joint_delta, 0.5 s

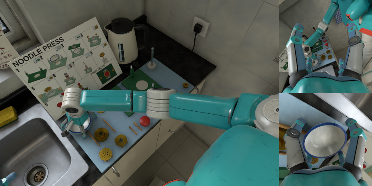R joints 60 4 -39 49 37 -81 65, 584 -44 32, 20 7 -98, 90 -40 16, 123, tips 0 -68 123, 68 0 123, 0 68 123, -68 0 123. L joints 28 42 0 109 -51 85 -120, 364 188 342, -22 -97 -14, -93 16 34, 126, tips 0 73 123, 73 0 123, 0 -73 123, -73 0 123. Torso joints 494. Base. Camera 158 40 771, 37 -41 -83, -76 -65 -1

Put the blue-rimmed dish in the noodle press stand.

R500500500501500500500485t500507500i490500500m500492500r510500500 B500500500
